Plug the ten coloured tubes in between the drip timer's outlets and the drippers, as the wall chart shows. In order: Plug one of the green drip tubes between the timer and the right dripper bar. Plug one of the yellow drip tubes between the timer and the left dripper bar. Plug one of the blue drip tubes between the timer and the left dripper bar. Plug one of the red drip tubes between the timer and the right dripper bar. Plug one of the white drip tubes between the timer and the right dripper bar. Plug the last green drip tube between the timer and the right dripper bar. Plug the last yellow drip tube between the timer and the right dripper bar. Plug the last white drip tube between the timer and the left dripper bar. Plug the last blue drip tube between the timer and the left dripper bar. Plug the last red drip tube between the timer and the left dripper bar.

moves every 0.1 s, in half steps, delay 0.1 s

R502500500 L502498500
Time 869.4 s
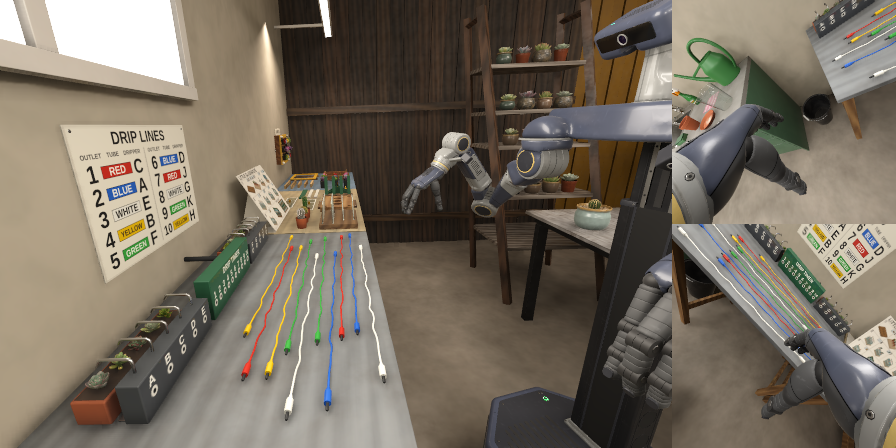C517 R570568505500600500403500476096t515488623i521606624m504606625r487607622l472604602e640573540 L574553310500600500597500524096t515512623i521394624m504394625r487393622l472396602e655554309

R502494500 L502492500
R502478500e498480500 L502478502e498480500
R502464502e500464498 L502464502e500464500
R502458502e502458500 L502458500e500458500
R502462500e502462500 L502462500e500462500
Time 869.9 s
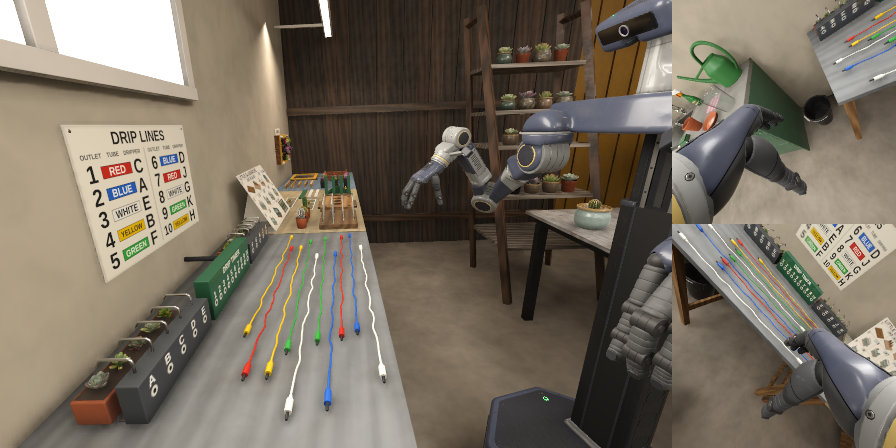C517 R570563505500600500403500476096t515488623i521606624m504606625r487607622l472604602e639569540 L573547310500600500597500524096t515512623i521394624m504394625r487393622l472396602e655549309

R502472500e500472498 L502472500e500472502
L502488502
hold
L502498500
hold
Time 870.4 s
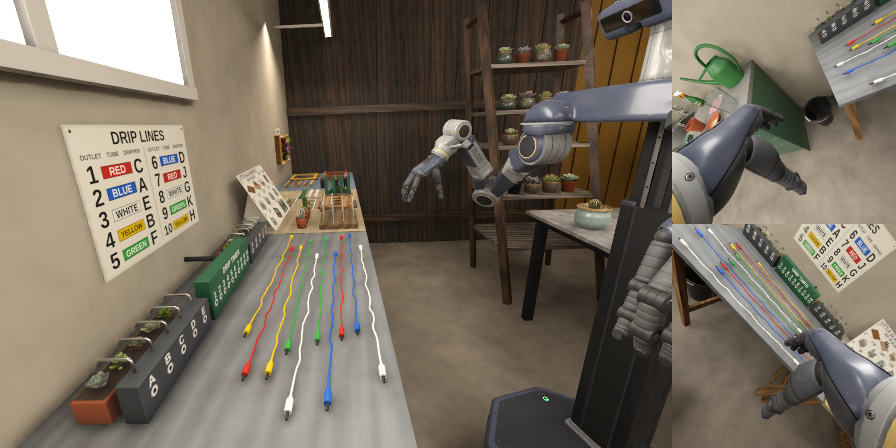C517 R570558505500600500403500476096t515488623i521606624m504606625r487607622l472604602e640563540 L573543310500600500597500524096t515512623i521394624m504394625r487393622l472396602e655544309

hold
B501500500
B506498497
B514494494
B523490490
B531486487
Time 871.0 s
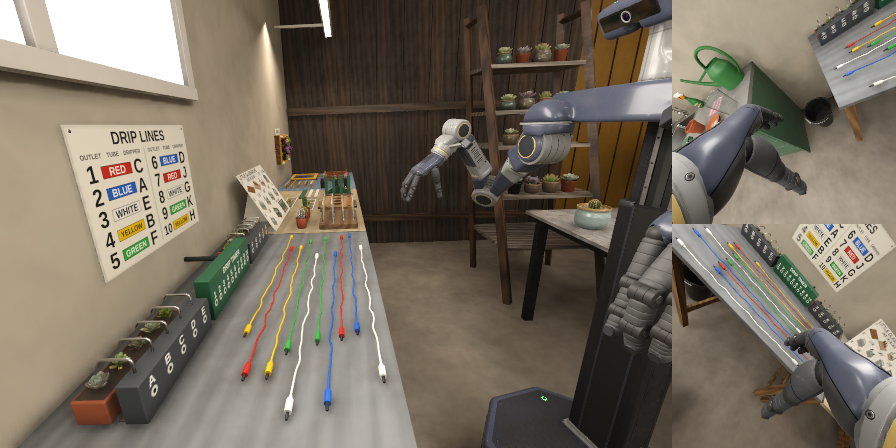C517 R569558506499600500403500477096t515488623i521606624m504606625r487607622l472604602e638563541 L571542311500600500597500523096t515512623i521394624m504394625r487393622l472396602e651544310

R494502505 B539482483
B545480480
B550478478
B554476477
B557474475
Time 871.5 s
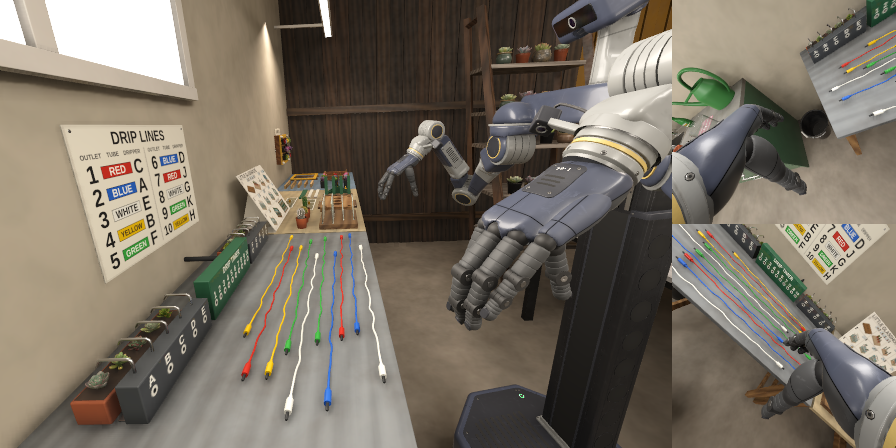C517 R549558518500600500401500484096t515488623i521606624m504606625r487607622l472604602e621563548 L538542324500600500599500516096t515512623i521394624m504394625r487393622l472396602e619544317

B558473474
B558474474
B557474475
B555475476
B551477478
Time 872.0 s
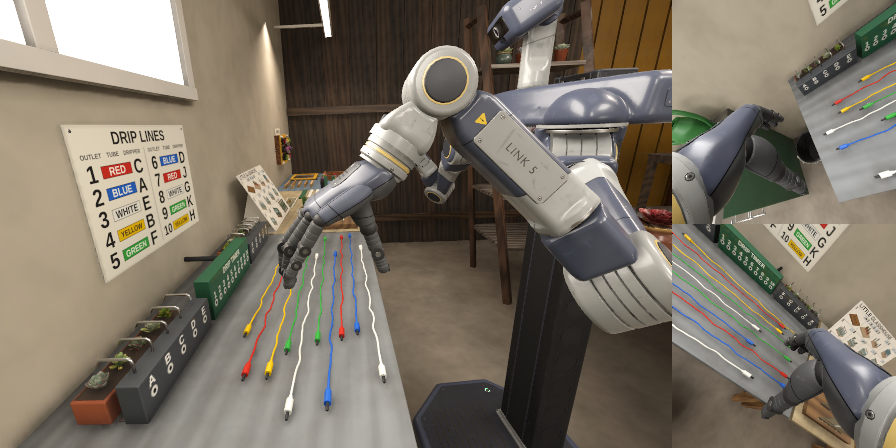C517 R526558536500600500400500492096t515488623i521606624m504606625r487607622l472604602e599563560 L498542343500600500600500508096t515512623i521394624m504394625r487393622l472396602e574544330

B546480480
B540483483
B533486486
B525489489
B517492492
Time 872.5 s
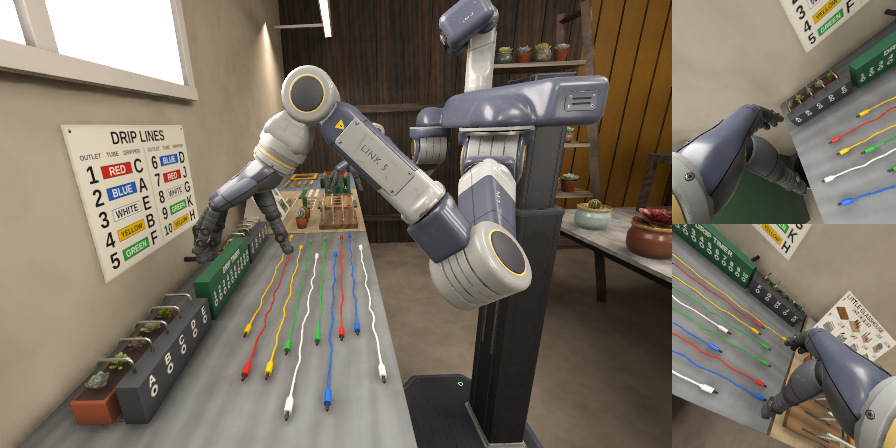C517 R506558554500600500400500500096t515488623i521606624m504606625r487607622l472604602e582563571 L462542364501600500600499500096t515512623i521394624m504394625r487393622l472396602e542544343

B508496496
hold
hold
hold
hold
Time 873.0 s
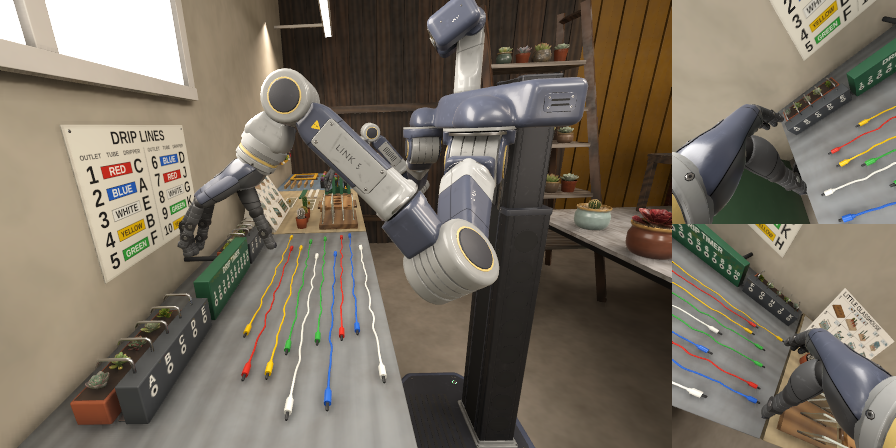C517 R504558557500600500400500502096t515488623i521606624m504606625r487607622l472604602e580563573 L457542368500600500600500498096t515512623i521394624m504394625r487393622l472396602e535544346

hold
hold
hold
hold
E504503
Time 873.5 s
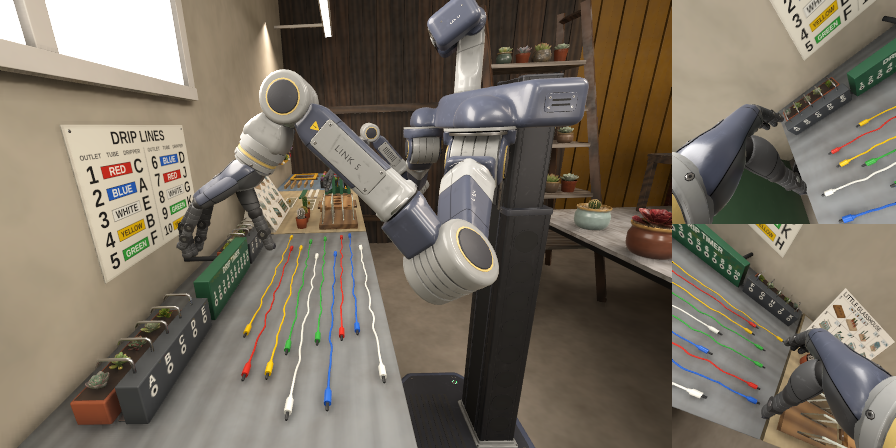C517 R503558557500600500400500502096t515488623i521606624m504606625r487607622l472604602e579563573 L456542368500600500600500498096t515512623i521394624m504394625r487393622l472396602e535544346

E523514
E549530
E569542
E569542
E548530
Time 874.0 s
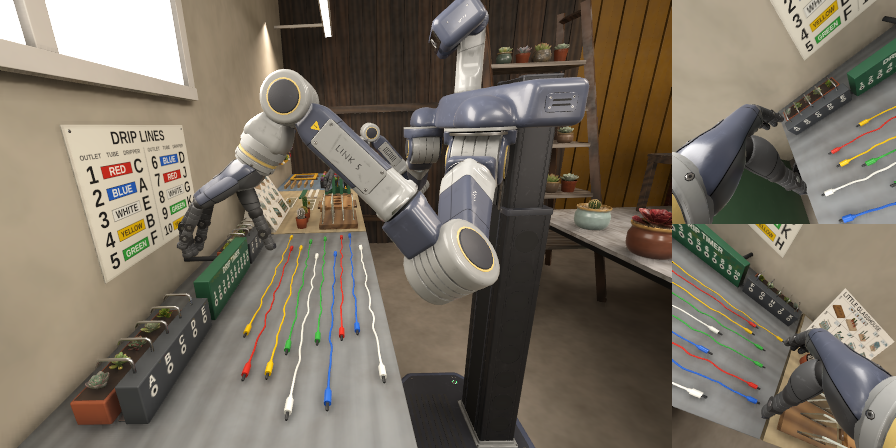C517 R503558557500600500400500502096t515488623i521606624m504606625r487607622l472604602e579563573 L456542368500600500600500498096t515512623i521394624m504394625r487393622l472396602e535544346

hold
hold
hold
hold
hold
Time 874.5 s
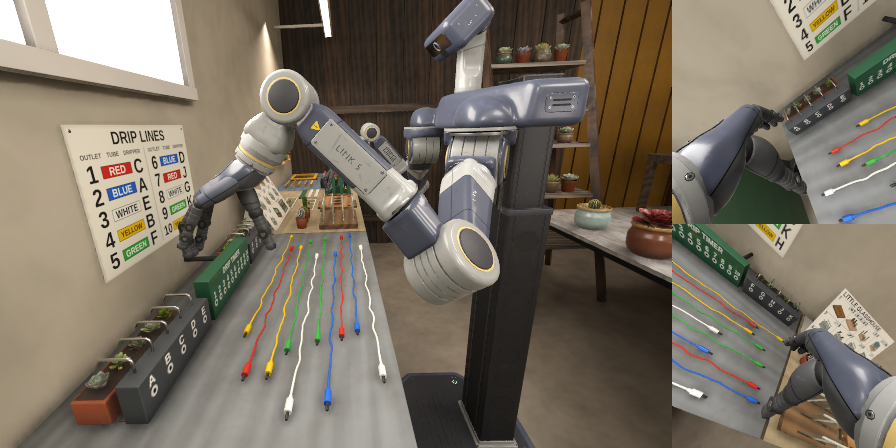C517 R503558557500600500400500502096t515488623i521606624m504606625r487607622l472604602e579563573 L456542368500600500600500498096t515512623i521394624m504394625r487393622l472396602e535544346

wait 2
Li499500500m500507500r500502500
Li497500500m500533494r500520501l501508504
Li495500500m501555473r501551487l503537506
Lm502550457r502562457l507561486
Li497500500m502526462r502540448l506552460
Lm501508479r502514464l504525456
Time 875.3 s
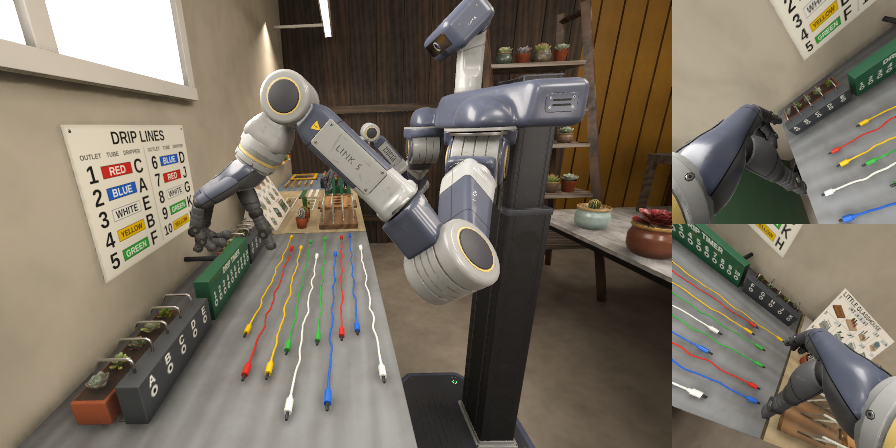C517 R503558557500600500400500502096t515488623i521606624m504606625r487607622l472604602e579563573 L456542368500600500600500498072t515512623i516396624m505453590r489456593l477450599e535544346

Lr501501487l500503475
Lm500500495l500500492
Lr500499496l500500495
Ri499500500m500493500r500499500
Ri497500500m500467494r500480501l501492504 Lm500500499r500500498
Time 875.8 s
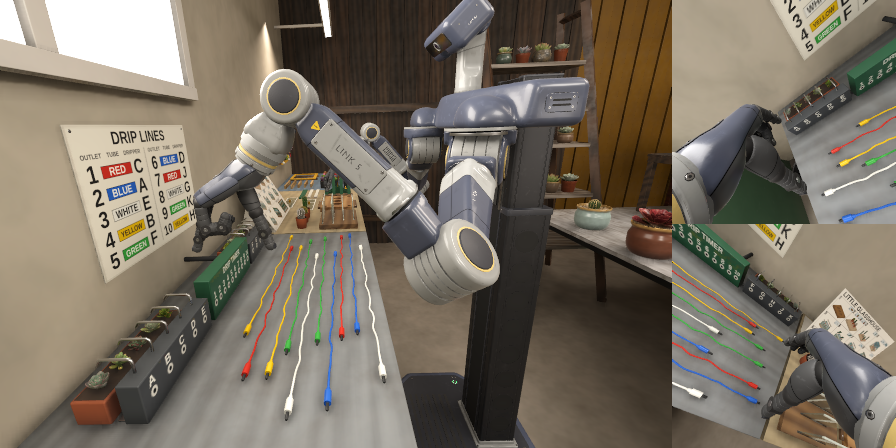C517 R503558557500600500400500502096t515488623i521606624m504606625r487607622l472604602e579563573 L456542368500600500600500498072t515512623i515395624m506456575r490460567l478462561e535544346

Ri495500500m501445473r501448487l503463506
Ri495500500m502450457r502438457l507439486
Rm502474462r502460447l506448460
Rm501493479l504475456
Rm500498493r501499488
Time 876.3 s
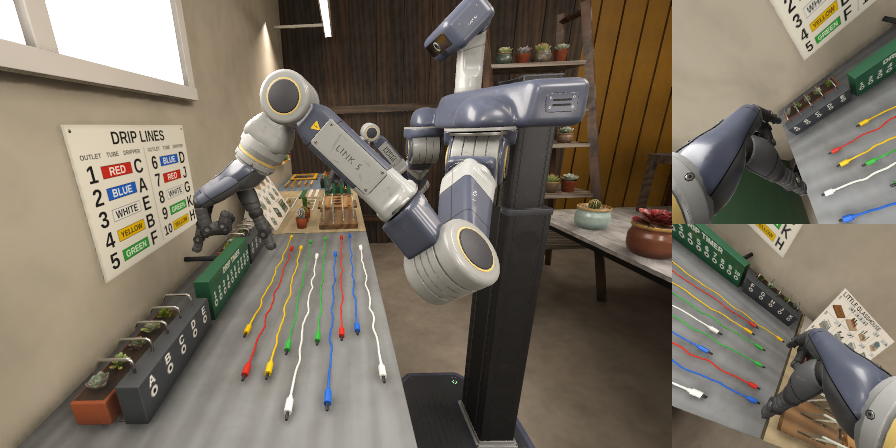C517 R503558557500600500400500502072t515488623i515605624m506544582r489540575l479539578e579563573 L456542368500600500600500498072t515512623i515395624m506456574r490460566l478462560e535544346

Rm500499495r500500498
Rm500500496r500500498
R500500500t500502501i500494502r500500497l500501497 L502500500t500498501i500506502
R486500508506500500500t500511501i500484500l500501497 L508504488494500500500t500490501i500515501
R466500517514500500500t500512501i500484498 L515510474486500500500t500488501i500514500
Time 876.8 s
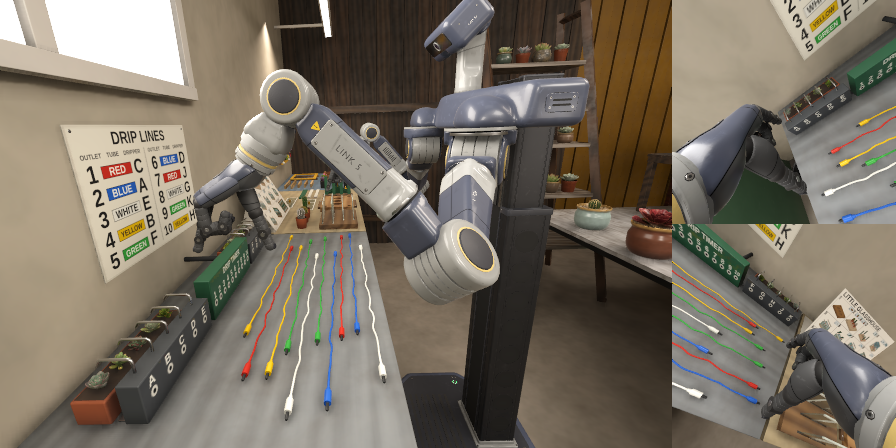C517 R503558557500600501400500502069t515489623i515602625m506544574r490540567l478539561e579563573 L456543368500600500600500498069t515511623i515398625m506456574r490460566l478462560e535544346

R452502523524500500500t500513501i500489494 L519522468476500500500t500487501i500510495
R445506527530500499500i501488483 L519536468470500501500i500511484
R445510529532500501500i501489486 L519542472468500501500i501511484
R447514527534500501500t500500497i501490490 L518544476466500501500t500499497i501510488
R447516527534500501500t500505493i501491498e468478511 L516546480466500501500t500495493i501510496
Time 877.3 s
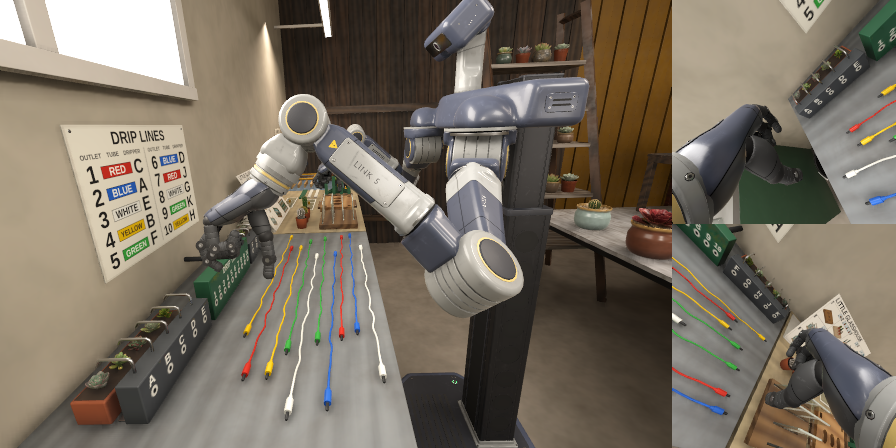C517 R490560564501598522400501502042t515504625i516578610m506544574r490540566l478539560e571558578 L460550359500597478600500498042t515496625i516421611m506456574r490460566l478462560e542547344

R447518527534500501500t500510485i501488500e470478511 L514548482466500501500t500490485i501511499
R449522527534500501500t501511484i501495500 L512548484468500503500t501489484i501507500
R449526525532500501500t501509489i501495500 L512548484470502501500t501491488i501505500e532522501
R454524523526500499500t501509495 L510544486474502501500t501491495i500503500e528516501
R464520519520500500500t501510499 L508536490482500500500t501489498
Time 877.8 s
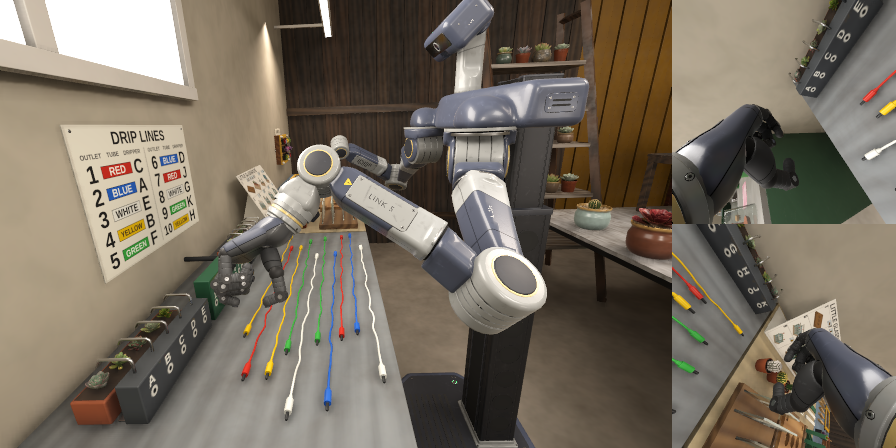C517 R473566573501585553400501502022t516518607i518566608m506544574r490540566l478539560e562553580 L464564352499585447600500497022t516482607i518434608m506456574r490460566l478462560e550554345

R480512510512500502500t500506499i500498499 L506522496490500500500t500494500
Rt500505498i501493497m500500498r500501498l501500498 Lt500495498i501508497m500500498r500499498l501499498
R502500502t501502500i499500500m501500500r500501500l501500500 Lt500498500i500501500m501500500r500499500l501499500
Rt501503500m500500501 Lt501497501m500500501
Rt500501501i499504501r500500501l500500501 Lt501498500i500501500m500500501
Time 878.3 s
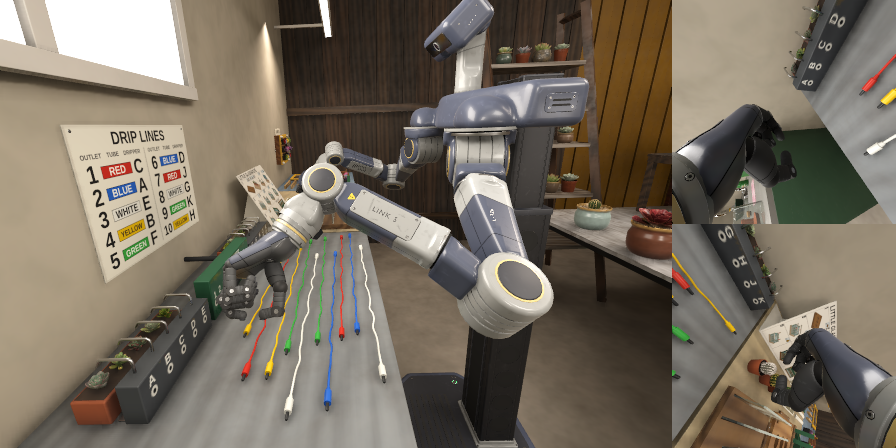C517 R470568576501581559400500502010t517527606i518562607m507544573r490540566l479539559e559553579 L464568351498581441600500497010t517472606i518438607m507457574r490459566l479461559e553556345

Rt500502500i500501500 Lt501492496i502508496m500500497r500500497l500500498
Lt500499500i500499501m499500500r500501500l500501500
Li499496502m500500501
Ll500500501
hold
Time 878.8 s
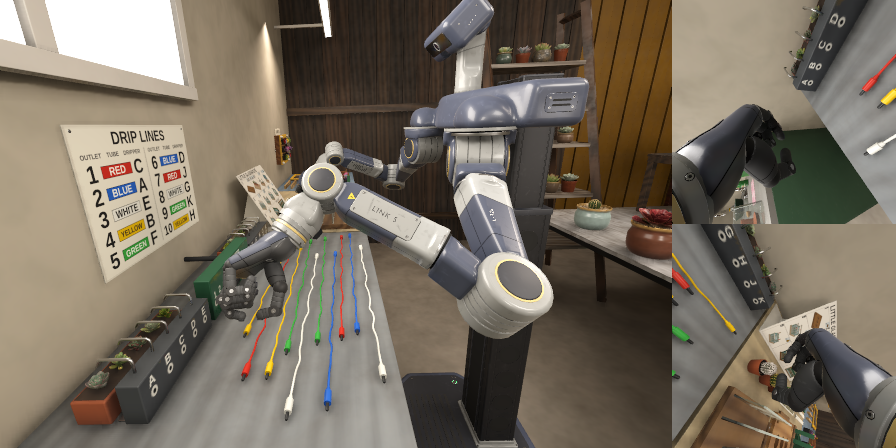C517 R469568576501581559400500502009t518529606i518564608m506544575r490540566l479539560e559553579 L464568351499581441600500497007t518469606i518437608m506457574r490460566l479461559e553556345

L504500498
R504498500
L504498500
hold
hold
hold
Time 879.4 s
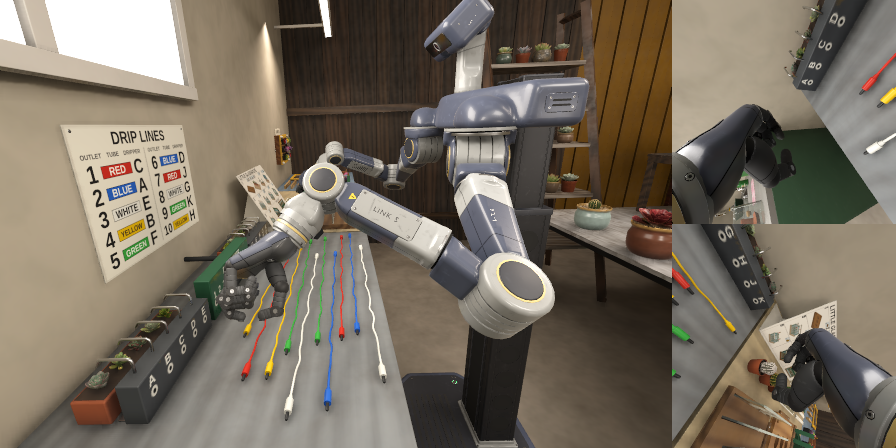C517 R470568576501581559400500502009t518530606i518564608m506544575r490540566l479539560e560553579 L465568351499581441600500497008t517470606i518436608m506457574r490460566l479461559e554556345

R502512494 L502512512
R502526488 L505528526
R502542482 L507544544498498500500
R502552476502500500500 L507552558496498500500
R499558472504500500500e502526484 L507556568496500500500
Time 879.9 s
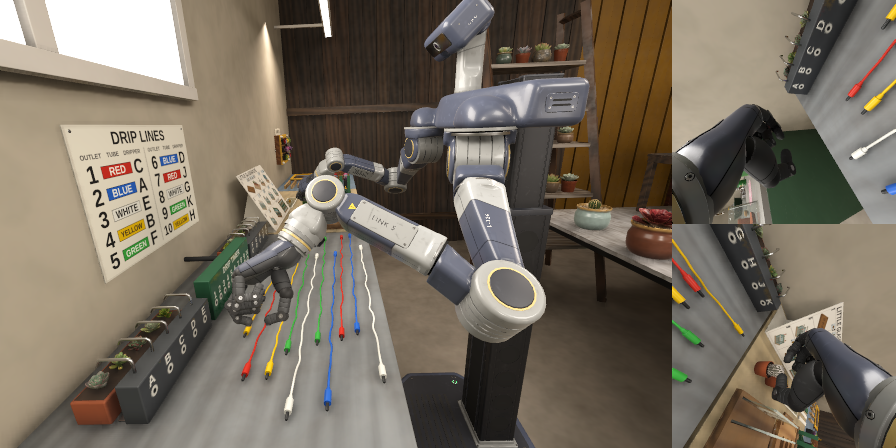C517 R470575572501581559400500502009t518530606i518564608m506544575r490540566l479539560e560556578 L465575358499580441600500498008t517470606i518436608m506457574r490460566l479461559e553560348

R499560468504498500500e500526482 L507558572496500500500
R501560464506498500500e500528480 L510556574494498500500
R499560462e496528478 L510552576494498500500
R499558460504498502500e494528476 L510552578496498500500
R499556458506498502500e492526478 L510552578496498500500
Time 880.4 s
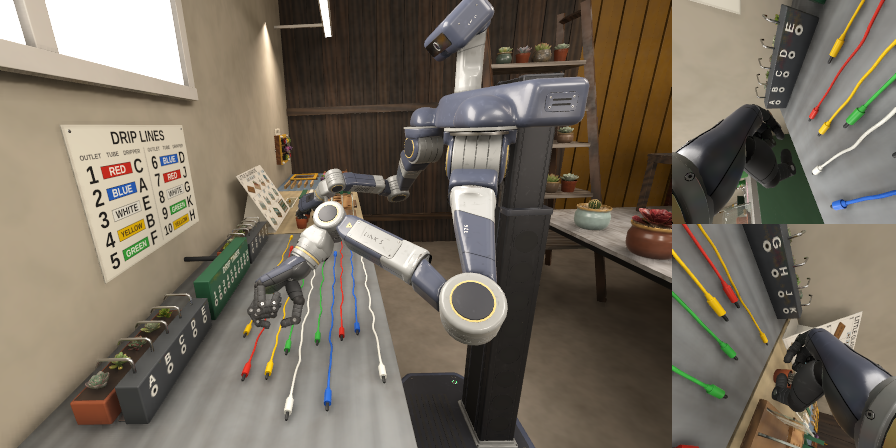C517 R469591563501578563400500501009t518530606i518564608m506544575r490540566l479539560e560564572 L467590378500577437600500499008t517470606i518436608m506457574r490460566l479461559e549568356

R499554462 L507554570496498500500
R499552468504500500500 L507556558496500500500
R502544478 L505552536e492514522
R502532490 L504542518e500508510
R502516498 L504524506
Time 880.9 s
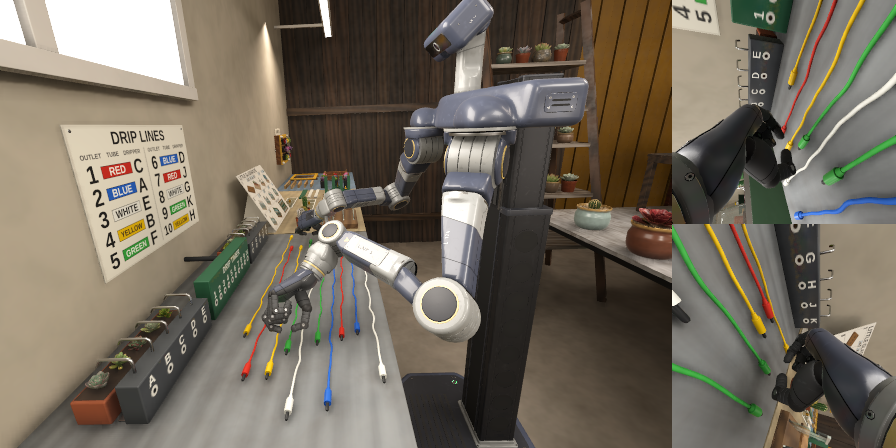C517 R468605555500576565400500500009t518530606i518564608m506544575r490540566l479539560e559570567 L468605393500575434600500500008t518470606i518436608m506457574r490460566l479461559e543575365

hold
R502500498
hold
L500498498
R502498500
hold
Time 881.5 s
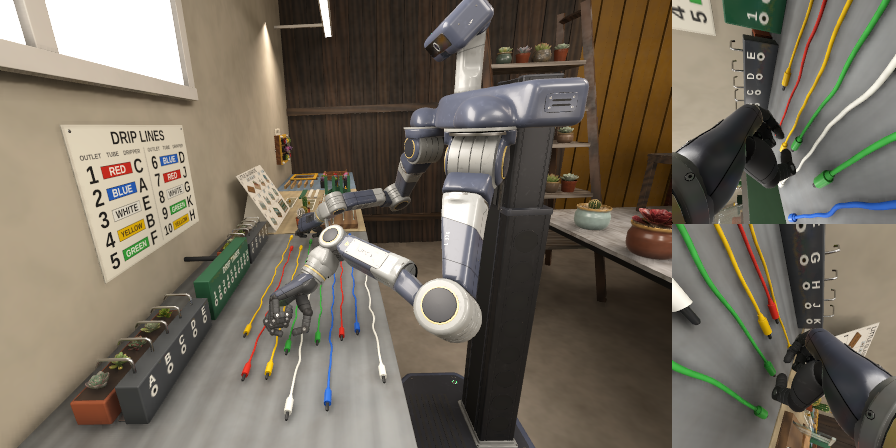C517 R468607555500576565400500500009t518530606i518564608m506544575r490540566l479539560e559571566 L469607393500576434600500500008t518470606i518436608m506457574r490460566l479461559e544575366

hold
R502508502500498500500 L502508500
R502518502 L502518502498498502500
R502524500 L502524502
R502528500500498500500 L502526502
R502524500 L500524498
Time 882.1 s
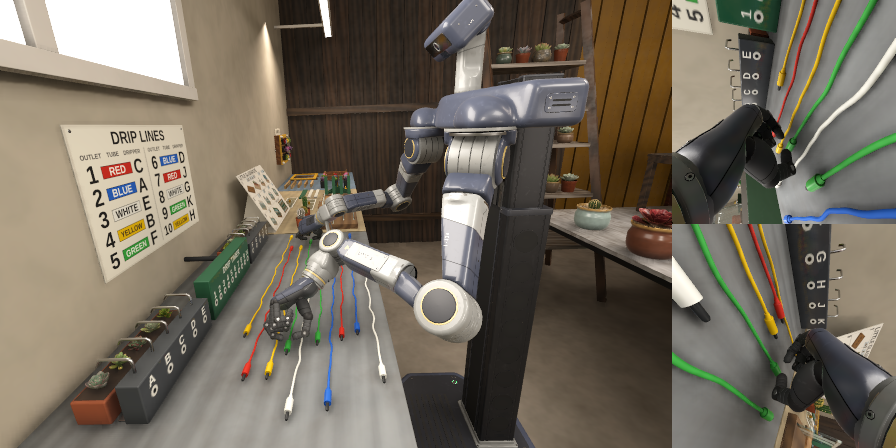C517 R469609555500576565400500500009t518530606i518564608m506544575r490540566l479539560e560572565 L469609394500575434600501501008t518470606i518436608m506457574r490460566l479461559e544576367

R502518500 L502518498
L502510500
R502508500
hold
Ri500500501 Lt501501501
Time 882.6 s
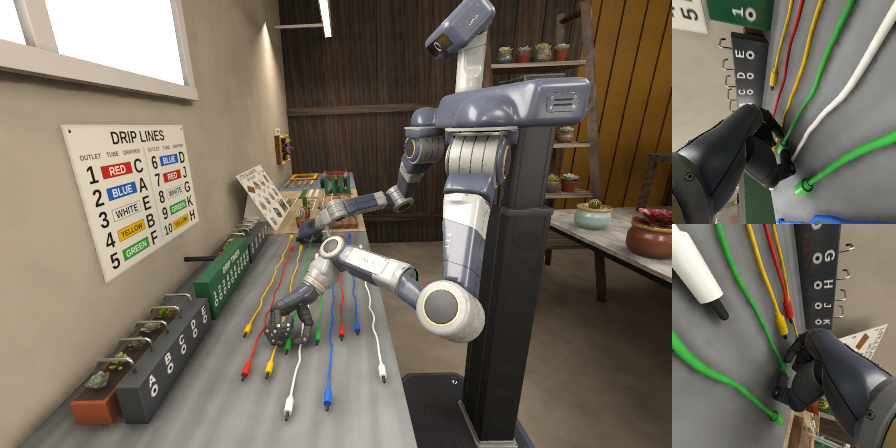C517 R468613555499576565400499499009t517530606i518564607m506544575r490540566l479539560e561573565 L468613394500575434600501501008t517470606i518436608m506457574r490460566l479461559e545577368

Rt500503501i500497501 Lt501497501i501504501
Rt500504501i500496501 Lt501496500i501505500
hold
Rt501503500i500495500 Lt501497500i501505500
Li500505500
Rt501502500 Lt500498500
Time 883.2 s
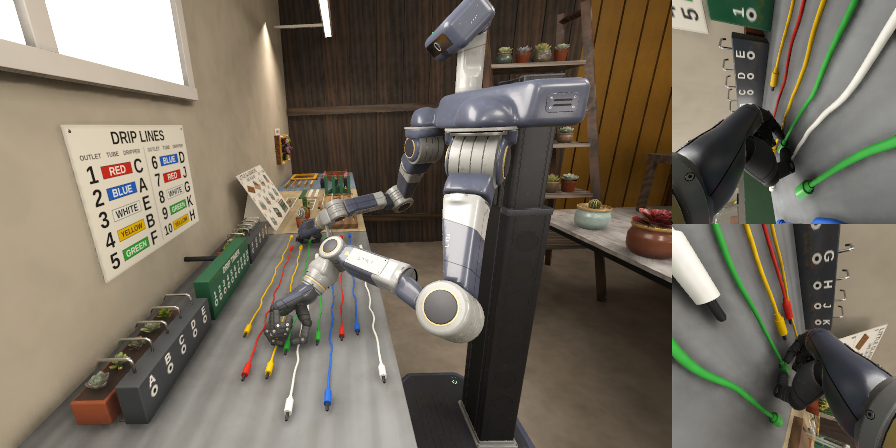C517 R468613555498576565400499499004t516533606i518562607m506544574r490540566l479539560e561573565 L468613394499575434600502501004t517467606i518438608m506457574r490460566l479461559e545577368

Rt501497500i501496500 Lt501503500i501505500
Li501505500
Lt501499499i501503499
Ri500500501 Lt501493497i501506496m500500497r500499498l500500498
Rt501504499i500497499m500500499r500500499l500500499 Lt501488495i502510494r500500497
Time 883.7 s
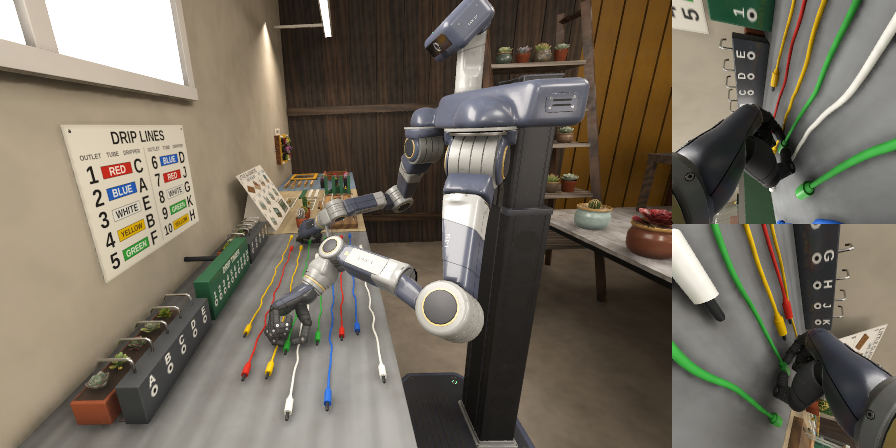C517 R468613555498576565400499499005t517532606i518560607m506544574r490540566l479539560e561573565 L468613394499575434600502501004t517468606i518441608m506457574r490460566l479461559e545577368

Rt501508497i501493497m500500497r500500497l500500497 Li502510495m500500497l501500497
Rt502511495i502489495l501500497 Lm500500497r500500497
Rm500500497r500500497 Lt502490495m500500497r500500497l501499498
Rm500500497r500500497l501501498 Li502511495m500500497r500500497l500500498
R504506498t501509496m500500497r500500497l500500498 L504506500t502490495m500500497r500500497l500500498
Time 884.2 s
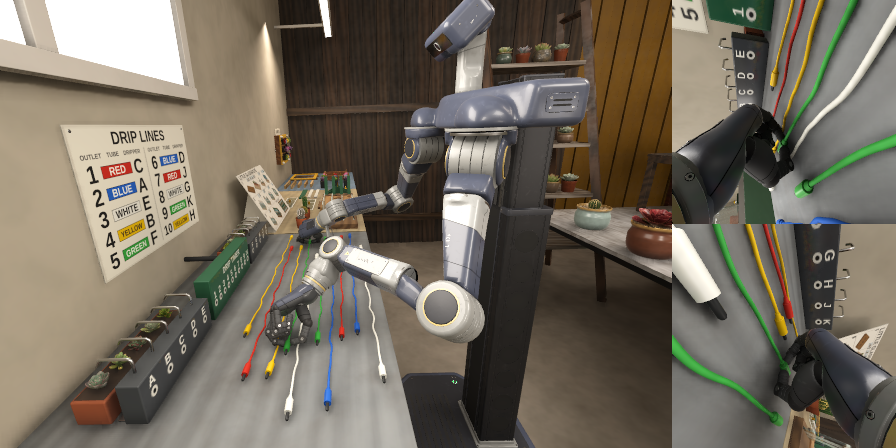C517 R468613555499576565400499499002t517535605i518559606m506544571r490540563l479539557e561573565 L468613394499575434600502501001t517465605i518441607m507456569r491460562l479461556e545577367

R504504498m500500497r500500497l500500498 L504504500
R504500498t501510496m500500497r500500497l500500498 L504500502m500500497r500499497l500499498
R504492498 L504492502
R504484498i502489495m500500497r500501497l500501498 L504484502
R502474498t501508495i502490495m500500497l500501498 L504476502t501490495i502510495m500499498r499499499l500499498
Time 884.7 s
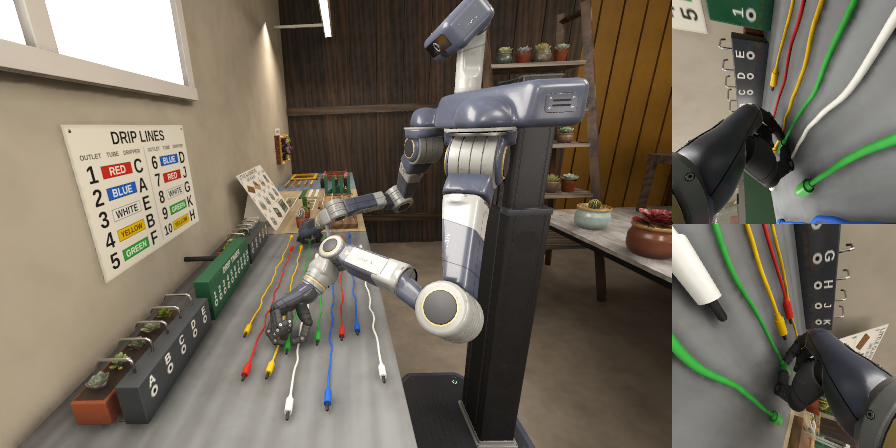C517 R468613555499576565400500499001t517535606i518559607m506544567r490540559l479540554e561573565 L468613394500575434600501501001t518465606i518441608m507456565r491459558l479460553e545577367

R502472496t501505497i501494497l500501498e488488508 L502472502t500494497i501507497r499499499
R502474496t501504498m500501498r499501499 L500474502t500495498i501505498
Ri501495498l500501499 L502486502r500499499l500499500
R502496498r500501499 L502496500r500498499
Rr500502499
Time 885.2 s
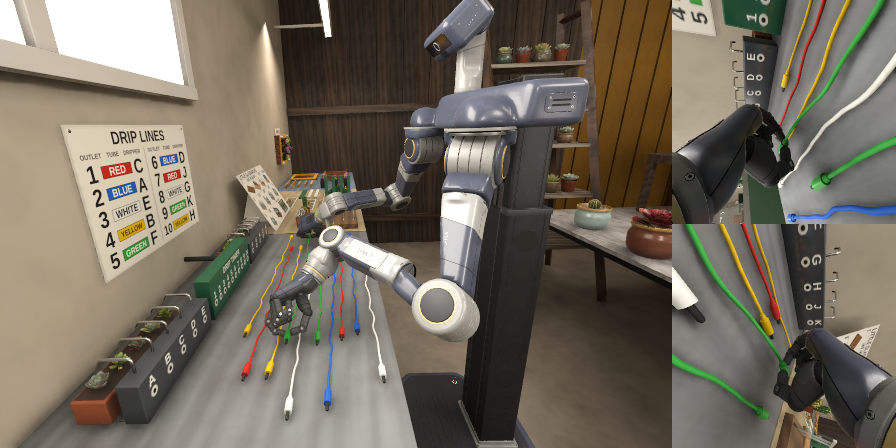C517 R469607554499576565400500499002t518535606i518559608m506545563r490542557l478541551e560571566 L469607395500575434600501501002t518465606i518442608m507455563r490458556l478458551e543576367

hold
R500496498t500506498i501494497 L500496502t501494497i501506497
R496486494500496496500t501509496i502492495 L496484510500504496500t501491495i502509495
R492476490502488492500i502491495 L490472520500512492500t501490495i502510495e468484499
R486468486504482488500t501510495i502490495 L485466528498520486500
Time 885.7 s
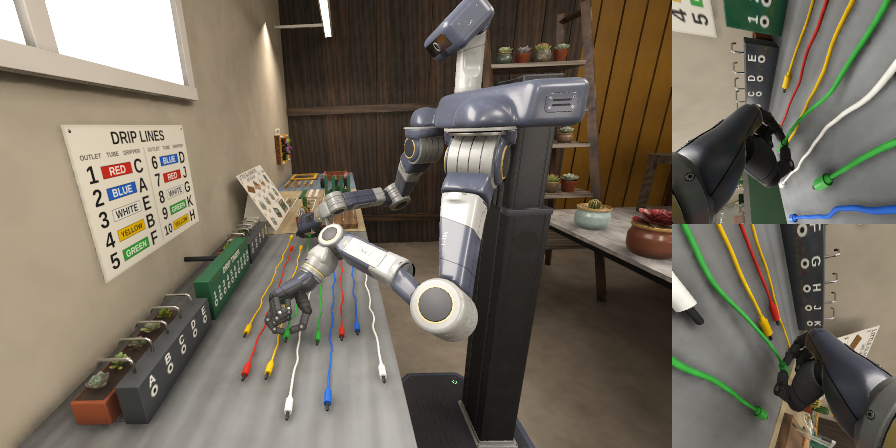C517 R468606554499576565400501498002t518535606i519558608m506545563r490543556l478542551e558570567 L468606395500575434600499500002t518465606i519442608m507455563r490457556l478458551e542576368

R484466482504476482500 L479466534496524482500
R482468480506472482500 L477468536496528482500
R482472478506472482500 L479472538496530482500
R482474476506472482500 L481478540494530484500t502488494i502512493
R479478474508470484500 L481482542494530484500i501511493
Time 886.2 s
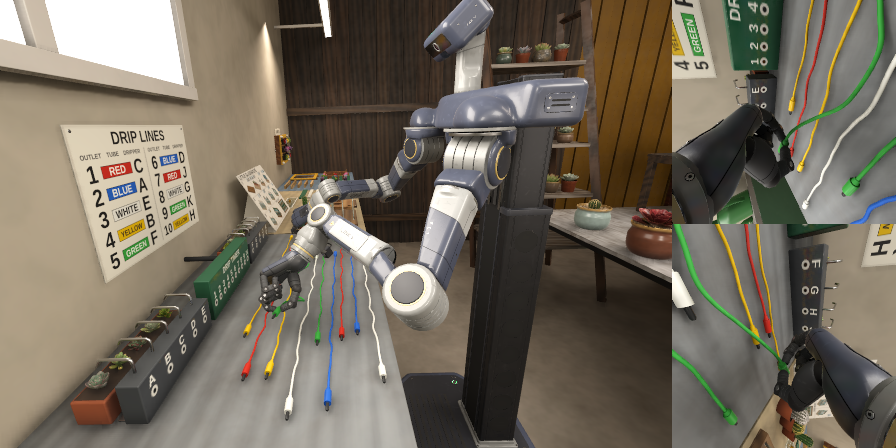C517 R463598549496573568405517476001t517535606i520558608m506545563r490543556l478542551e549562571 L462597405496573432596483477001t518465606i519442608m507455563r490457556l478458551e529569369

R479482472508470486500i500490494 L481486542494530486500t502487493i501513492
R479486470508470486500t501511495i500489493e464466505 L481490542494530488500t502489494i500511493
R479490470508468488500t501510495i500490494e468468503 L483492542492532490500t501489494i502510494
R481492470508468492500t502511494i502489493e472474501 L483494544492534490500t501487493i502511493
R483492468506468494500t502513493i503487492 L483496544494534492500t501485492i502513492
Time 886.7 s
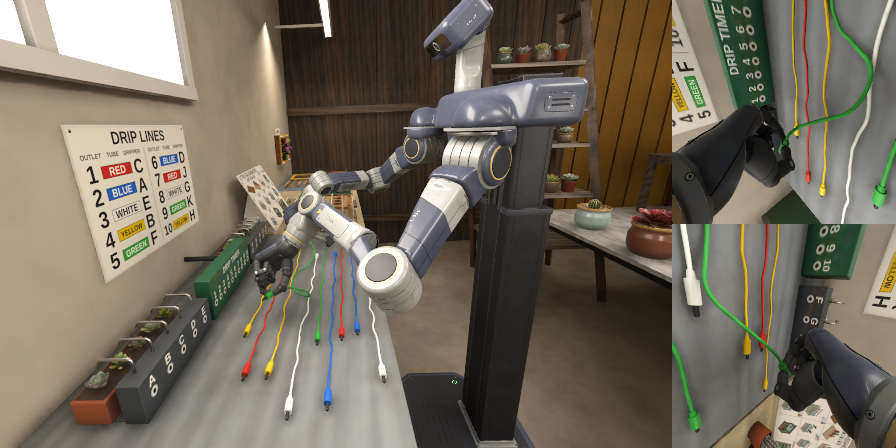C517 R456594542485569571419533452002t517535607i518558608m506545563r490543556l478542551e540553572 L456593417485569429582469452001t518465607i519442608m507455563r490457556l478458551e519562373

R481494466506466494500i503488492 L485494544496534496500t502483490i504515490e478480508
R481494468504466496500t501511494i502489493 L485494544498534498500t502481488i504517489
R483496466502466500500t501513493i501487492 L485496544500534500500t502479486i504519487
R483496466500466502500t502514492i500485490 L487498546502534500500t502478486
R483498466496466502500t503513493i502487492 L487498546504534502500
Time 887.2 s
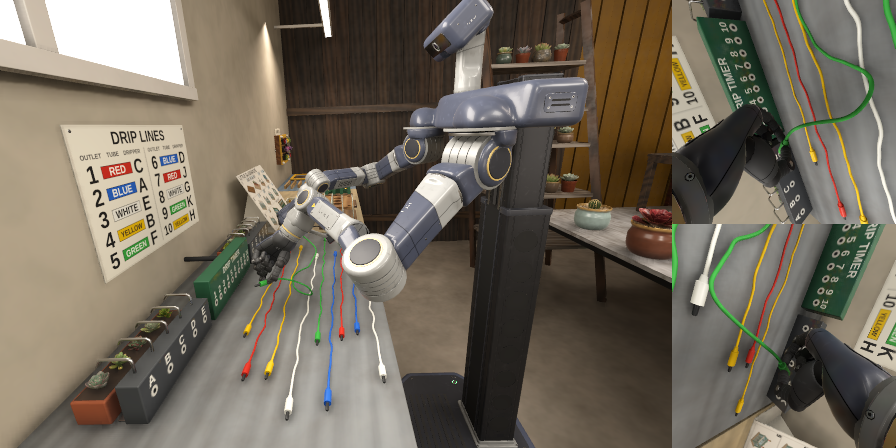C517 R450592533466566567439539431001t517535606i519558608m506545563r490543556l478542551e535549572 L450592430465567434561463430001t518465607i518442608m507455563r490457556l478458551e514558375

R483498468494468502500t503515492i501486490 L485498544506534504500i504520486
R483500468494468502500t503517490i503484489 L485498544508534504500
R481502468490466502500t502516491i503486491 L485498544510534504500
R481502468488466504500t502518490i503484490 L483500544512534504500e500494494
R479504470488468504500t502519488i503483488 L483504544514534504500e500494494
